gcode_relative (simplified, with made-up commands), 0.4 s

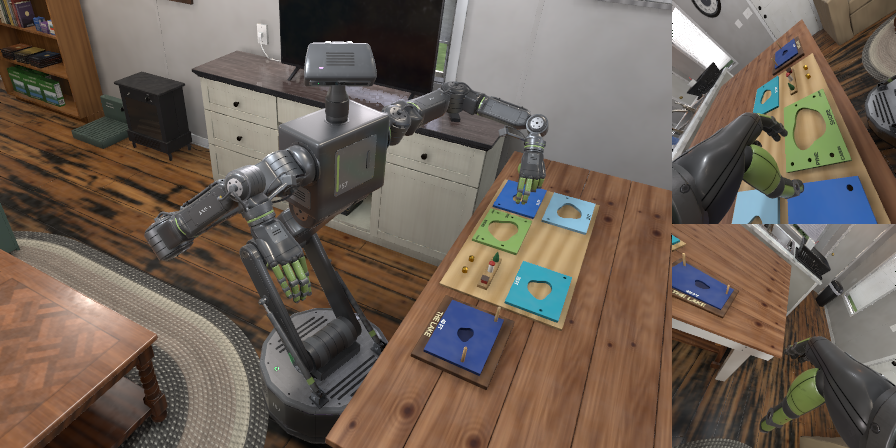R 300 -418 1089, 0 0 -100, 100 0 0, 96, tips 15 -12 123, 21 106 124, 4 106 125, -13 107 122, -28 104 102. L 375 498 945, 3 -5 -100, -52 85 -6, 71, tips 15 -4 124, 24 -90 125, 6 -90 125, -10 -40 66, -22 -39 59. Base. Camera 950 -938 1829, -57 58 -58, 70 71 2

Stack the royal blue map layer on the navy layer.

T1 G91 G1 X-0.6 Y0.0 Z0.2
T2 G91 G1 X-36.3 Y34.6 Z0.0 A0.5 B0.4 C25.7 S71.1
